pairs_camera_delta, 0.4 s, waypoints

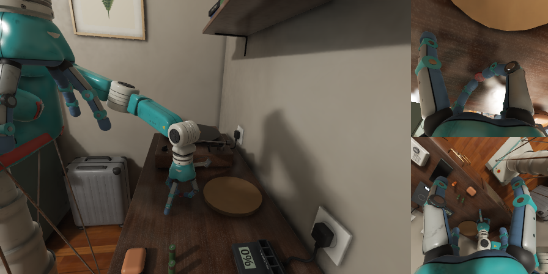R -218 -20 261, -6 93 35, -14 -36 92, 126, tips 0 -73 123, 72 0 123, 0 72 123, -72 0 123. L -79 189 610, -8 93 35, 93 20 -31, 15, tips 0 15 110, 87 0 116, 0 -13 110, -88 0 116. Camera 1211, 6 -93 -35

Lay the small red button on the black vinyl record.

R: position x=+0 y=+0 z=+1 | L: position x=+0 y=-6 z=-2 rotation rx=-0.6 ry=+0.1 rz=-0.4 grip=-14 thumb thumb_x=+0 thumb_y=-3 thumb_z=-1 index index_x=-5 index_y=+0 index_z=+3 middle middle_x=+0 middle_y=+4 middle_z=-2 ring ring_x=+2 ring_y=+0 ring_z=+1
